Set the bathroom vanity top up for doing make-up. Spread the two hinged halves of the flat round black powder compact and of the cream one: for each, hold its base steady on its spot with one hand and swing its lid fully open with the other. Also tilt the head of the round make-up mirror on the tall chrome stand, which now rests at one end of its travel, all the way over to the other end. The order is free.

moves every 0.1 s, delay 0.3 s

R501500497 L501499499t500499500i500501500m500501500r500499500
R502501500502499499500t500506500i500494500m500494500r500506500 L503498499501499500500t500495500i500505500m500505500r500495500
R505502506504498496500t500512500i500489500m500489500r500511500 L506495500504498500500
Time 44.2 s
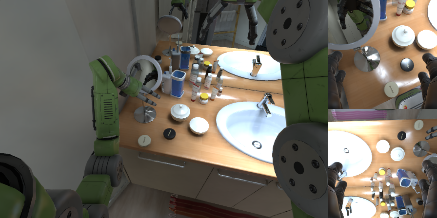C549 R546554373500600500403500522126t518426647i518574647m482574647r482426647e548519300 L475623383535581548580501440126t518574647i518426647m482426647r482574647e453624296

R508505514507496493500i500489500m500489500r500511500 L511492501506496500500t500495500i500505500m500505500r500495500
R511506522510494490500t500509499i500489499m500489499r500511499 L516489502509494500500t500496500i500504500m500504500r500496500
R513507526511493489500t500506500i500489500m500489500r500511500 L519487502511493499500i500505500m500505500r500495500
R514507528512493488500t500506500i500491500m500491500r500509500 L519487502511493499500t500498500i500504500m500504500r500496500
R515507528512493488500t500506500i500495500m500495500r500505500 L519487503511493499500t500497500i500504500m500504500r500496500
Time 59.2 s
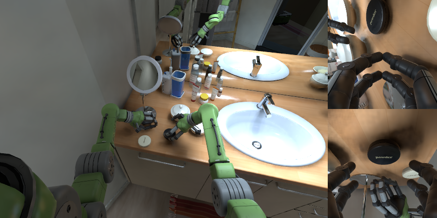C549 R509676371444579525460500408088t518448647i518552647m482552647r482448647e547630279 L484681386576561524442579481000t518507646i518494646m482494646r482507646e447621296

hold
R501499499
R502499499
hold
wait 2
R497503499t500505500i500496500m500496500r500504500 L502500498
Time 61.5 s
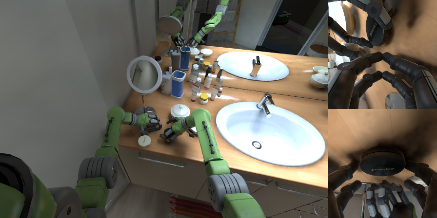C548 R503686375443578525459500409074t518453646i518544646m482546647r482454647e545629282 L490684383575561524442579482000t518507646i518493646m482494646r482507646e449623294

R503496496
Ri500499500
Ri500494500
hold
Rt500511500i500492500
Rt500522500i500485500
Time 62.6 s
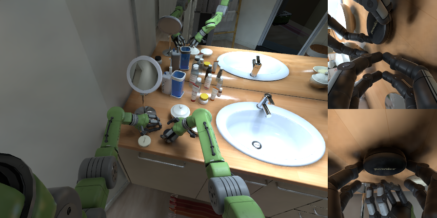C549 R504685373444579525459500409065t518465648i518546647m482546647r482454647e545630280 L490684383575561524442579482000t518507646i518493646m482494646r482507646e449623293

Rt500514497i500479500
Rt500512497i500476500 Lt500497499
Li500504499
hold
hold
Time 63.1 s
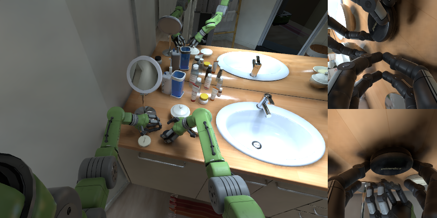C548 R504684373444579525459500409064t518475649i518555649m482546647r482454647e545630281 L490684383575561524442579482000t518507646i518494646m482494646r482507646e449623294

Rt500523495i500489500
Ri500487500
Lt500498499
Rt500514496i500477502
Ri500473502
Rt500511496
hold
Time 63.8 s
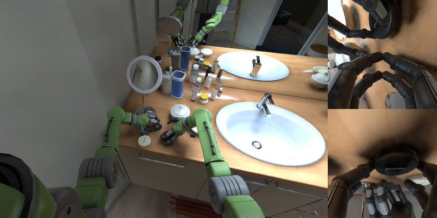C549 R504685373444579525459499409064t518483649i518562647m482546647r482454647e545630280 L490684383575561524442579482000t518507646i518494646m482494646r482507646e449623294

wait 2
R501500502
R502500504
R503500505
R504500505
R504500504 L503500498
R503499504 L505501497
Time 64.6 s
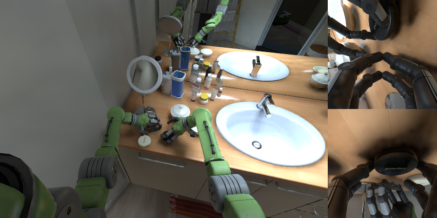C548 R504685374443579525459499409064t518482649i518561647m482546647r482454647e545629282 L490684383575561524442579482000t518507646i518494646m482494646r482507646e449623294

R503499505 L509502495499500501500
R503500505 L511503494
L511503494e504500497
L510501494e503500497
L507500495e503500498
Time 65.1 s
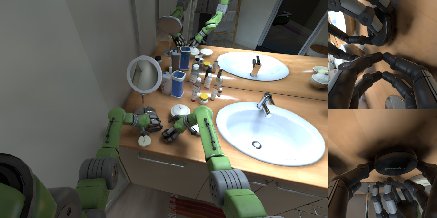C548 R506685377443579525459499409064t518482649i518561647m482546647r482454647e546627285 L492684382575562524441579481000t518507646i518494646m482494646r482507646e450624293

L506500496e502500499
Lt501495498i500506497m500507497r500493497e501500501
Lt501494498
Li500506497
hold
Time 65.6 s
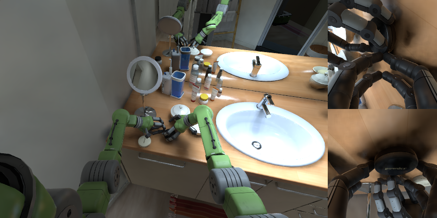C548 R507685378444579525459499409064t519482649i518561647m482546647r482454647e546626286 L496686380575562524441578481000t518508646i518494646m482494646r482507646e451625291

Lm500506497
L503498498
R498501500 L503496498t501495497
L504495498t501495497r500494497
R498502499 L503495498
L502494498t501492497i500506497m500507496r500493496
L502494498t501491496i500507496m500508495r500491495
L503493498t501489495i500508496m500509495r500490495
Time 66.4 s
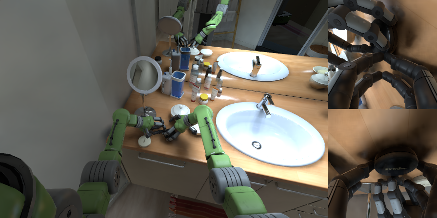C548 R506685378444579525459499409064t519482649i518562647m482546647r482454647e546626286 L496685380575562523441578481000t518509646i518496645m482494646r482506646e452624291

L503493498t501488495i500509496m500510495r500490495
R498502499 Lt501488494i500510495m500511494r500489494
Lt500496498i500501499m500502499r500498499
Lt500506501i500496502m500493502r500507502
Lm500496502r500504502
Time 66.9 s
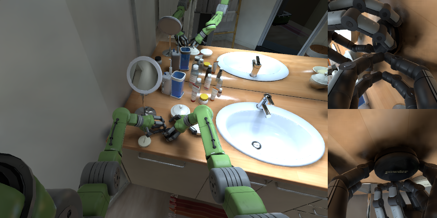C548 R507686378444579524459499409064t518482649i518562647m482546647r482454647e546626286 L497682380575562524441578482000t518508646i518496645m482494645r482506645e452624290

Lr500504502
Lt501504500i500500501r500501501
Li500501500m500501500r500499500
Lm500502500r500497500
Lt500502500i500502500m500503500
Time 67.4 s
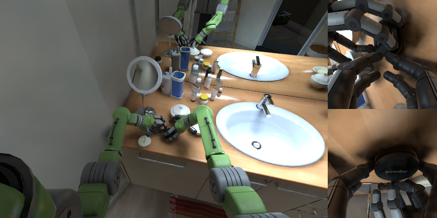C548 R506686378444579525459499409064t518482649i518562647m482546647r482454647e546626286 L497682380575562523441578481004t518512646i518493647m482490646r482510646e452624290

Lt500502501m500503500r500497500
Lt500501500i500502499m500501499r500499499
Lt500488495i500518490m500516491r500483491
Lt501477488i500531478m500530479r500469479
Lt501473485i500535472m500536473r500463472
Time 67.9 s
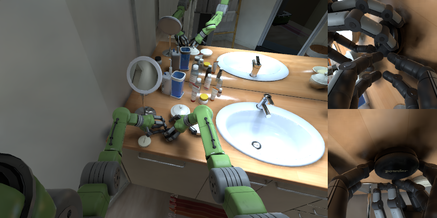C548 R506686378444579525459499409064t518482649i518562647m482546647r482454647e546626286 L497682380575562523441578481005t518515646i518494647m482492647r482508647e452624290

Lt501479488i500528479m500531478r500469478
Lt500486493i500519487m500522486r500477486
Lt500493497i500510494m500513493r500487493
Lt500501500i500501499m500503498r500497498
Lt500505501i500496501m500498500r500502500
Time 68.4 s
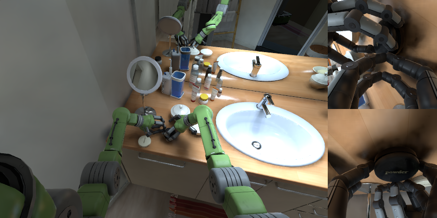C548 R506686378444579525459499409064t518482649i518562647m482546647r482454647e546626286 L497682380575562523441578481000t518510644i518501643m482495644r482504644e452624290

Li500496501r500502500
hold
Lt500489495i500514492m500515491r500484491
Lt500478489i500529480m500530481r500470480
Lt501475486i500533475m500533476r500466475
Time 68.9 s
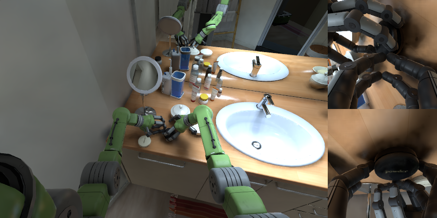C548 R506686378444579525459499409064t518482649i518562647m482546647r482454647e546626286 L497682380575562523441578481001t518514645i518498644m482492644r482507645e452624290

Lt501480489i500526481m500528481r500472480
Lt501487493i500517489m500519488r500480487
Lt500494497i500508496m500510495r500489494
Lt500501500i500499501m500501500r500499499
Lt500505502i500494503m500495502r500504502
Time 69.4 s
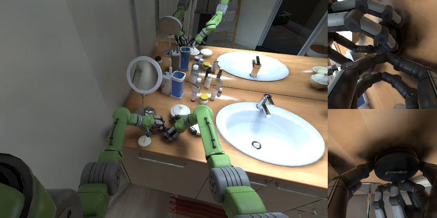C548 R506686378444579525459499409064t518482649i518562647m482546647r482454647e546626286 L497682380575562523441578481000t518511643i518502642m482495642r482505643e452624290

Lr500504501
Lt500503501
Lt500489495i500514492m500515492r500485492
Lt500478488i500529479m500530480r500470480
Lt500474486i500533475m500534476r500466476
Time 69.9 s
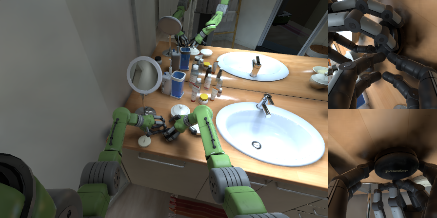C548 R506686378444579525459499409064t518482649i518562647m482546647r482454647e546626286 L497682380575562523441578481003t518516645i518497644m482491644r482508644e452624290

Rm500506500 Lt500480490i500526481m500528481r500472481
Rm500508501 Lt500487494i500517489m500520489r500481489
Lt500494497i500509495m500511495r500490495
Rm500506501 Lt500502500i500499500m500501500r500499500
Rm500506500 Lt500506501i500493503m500495502r500505502
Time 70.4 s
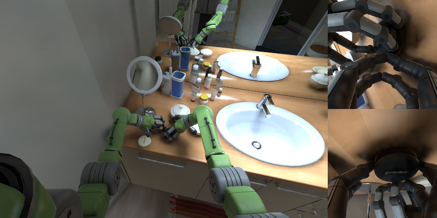C548 R506686378444579525459499409064t518482649i518562647m482549647r482454647e546626286 L497682380575562523441578481000t518511643i518501642m482495642r482504642e452624290

Rm500506500 Lt500505502m500495502r500505502
Rm500506500 Lt500501501i500498501m500499500r500501500
Rm500506500 Lt500487495i500517490m500518490r500482490
Lt501476487i500531477m500532478r500468478
Lt501476486i500531476m500532477r500468477
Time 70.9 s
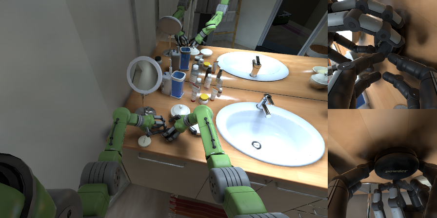C548 R506686378444579525459499409064t518482649i518562647m482558648r482454647e546626286 L497682380575562523441578481003t518516644i518496644m482491644r482508644e452624290

Lt500482491i500523485m500525484r500475484
Lt500489495i500514492m500516491r500484491
Lt500496499i500505498m500507497r500493497
Lt500504502i500496503m500498502r500503502
L501499499t500506502i500493504m500495503r500506503
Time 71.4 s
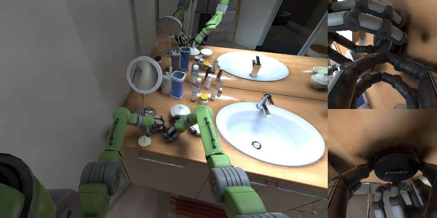C548 R506686378444579525459499409064t518482649i518562647m482564648r482454647e546626286 L497682380575562523441578481000t518511643i518502641m482495642r482504641e452624290

L502496499m500495502
L504492498t500496498i500504497m500506497r500494497
L507487496501502498500t500482492i500522486m500523487r500476487
L510484495501505497500t500472485i500534473m500536475r500464474
L514484494501507496500t501477488i500529478m500531478r500468478
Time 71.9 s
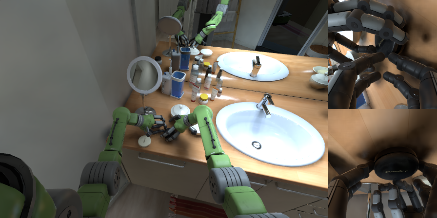C548 R506686378444579525459499409064t518482649i518562647m482564648r482454647e546626286 L498681380575562523441578481006t518517645i518495645m482490644r482510644e452624290

L516486494501508496500t501482491i500524483m500527482r500474482
L518489493500508496500t501490495i500516490m500518489r500482489
L519492492500508496500t500497498i500507496m500509495r500491495
L517494493500506497500t500501501i500501501m500503500r500497500
L512497495500504498500t500502502i500499502m500501501r500499501
